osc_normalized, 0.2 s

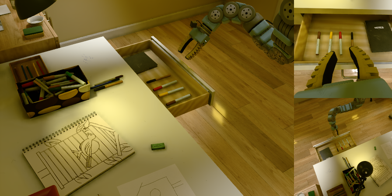R 524 161 152, 4 70 -71, 96 16 22, 36. Camera -459 907 947, 66 -36 -66, -49 -87 -1

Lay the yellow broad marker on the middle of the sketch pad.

[-0.051, 0.061, -0.020, -0.120, 0.135, -0.128, 0.24]
